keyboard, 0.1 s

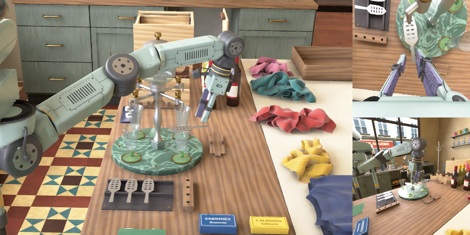R 102 679 1507, -29 96 -3, -12 0 99, 24. Base. Camera 858, 1 42 91, 100 -2 0

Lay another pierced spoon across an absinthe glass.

> a4 r6 s14 e6 j2 z3
